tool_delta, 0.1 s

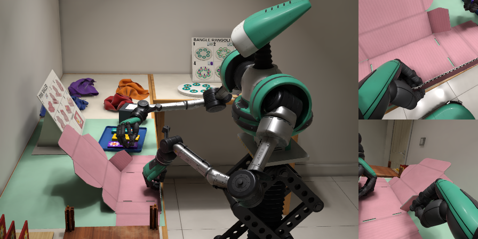R -177 798 1851, 6 73 -68, -58 -53 -62, 0, tips 13 46 119, 24 43 123, 4 50 125, -13 51 121, -28 53 109. L -51 861 1654, 30 86 43, 95 -32 -3, 0, tips 17 -39 122, 21 -51 125, 4 -53 123, -12 -54 120, -27 -52 109. Base. Camera 1688, 1 35 94, 100 -3 0

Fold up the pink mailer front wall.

R546480483504492490501t503521489i497492496m501491496r500500500 L497501507499499500500t503469484i498524487m501507496r500502499l500500500 B500500500
